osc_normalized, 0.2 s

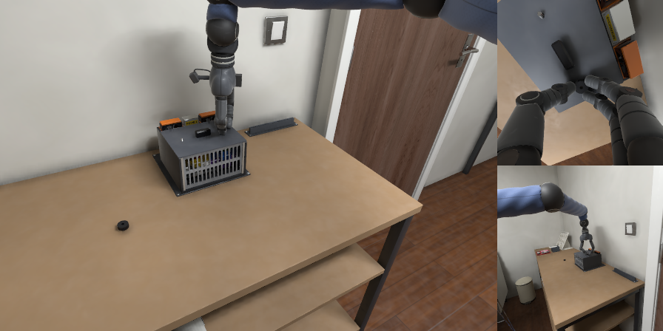R 947 -113 944, 5 -3 -100, 84 -54 5, 13, tips 0 -19 176, 15 17 177, -15 15 177. Base. Camera 187 274 1388, 70 -44 -56, -51 -86 4

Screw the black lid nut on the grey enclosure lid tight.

[0.003, 0.003, 0.012, -0.001, -0.010, -0.003, 1.00, 0.000, -0.071, 0.028, 0.000, 0.049, 0.019, 0.000, 0.043, 0.014, 0.000, 0.000, 0.000]
